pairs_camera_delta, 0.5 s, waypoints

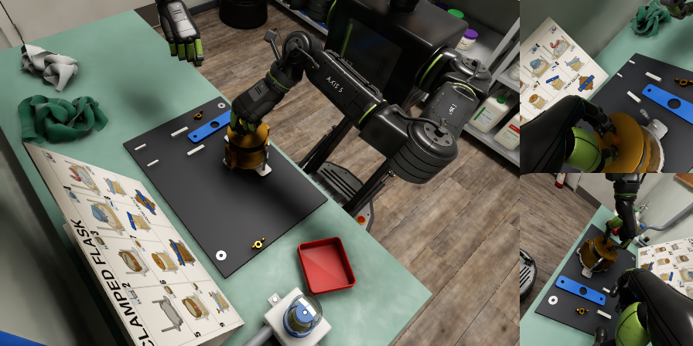R -177 -289 850, -8 57 82, 53 71 -45, 29, tips 16 17 107, 16 78 108, 7 43 74, -10 40 66, -21 39 59. L -29 -110 800, -7 56 83, 89 -33 30, 15, tips 15 -31 124, 24 -61 126, 6 -61 125, -10 -43 56, -22 -42 51. Base. Camera 1618, 7 -57 -82

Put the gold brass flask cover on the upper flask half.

R: position x=+0 y=+0 z=+0 grip=+1 thumb thumb_x=+0 thumb_y=+0 thumb_z=+1 index index_x=+0 index_y=+0 index_z=+0 ring ring_x=+0 ring_y=+0 ring_z=+0 little little_x=+0 little_y=+0 little_z=+0 | L: position x=+3 y=+0 z=+4 rotation rx=+0.3 ry=+0.3 rz=-0.2 grip=-15 thumb thumb_x=+2 thumb_y=-20 thumb_z=-7 index index_x=-2 index_y=+12 index_z=-4 middle middle_x=-1 middle_y=+9 middle_z=-4 ring ring_x=+0 ring_y=+0 ring_z=+0 little little_x=+0 little_y=+0 little_z=+0 | base forward=+0 left=+0 turn_left=+0.0
